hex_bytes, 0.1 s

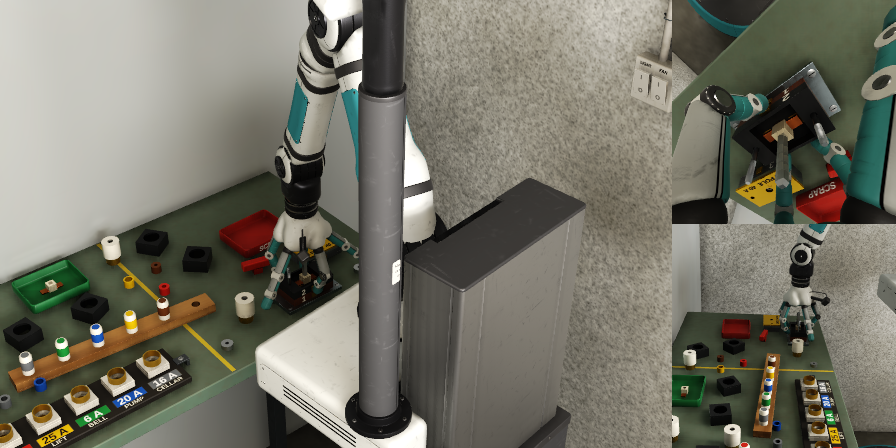R -75 1212 1567, 0 100 0, -62 0 78, 62, tips 0 -39 147, 112 -36 130, 23 31 147, -23 32 146, -113 -37 129. Base. Camera 1250, -1 57 82, 100 1 0

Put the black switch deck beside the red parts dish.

7FE8037D3800800800B728008117F97E2807818800800800800800800814808813800800800
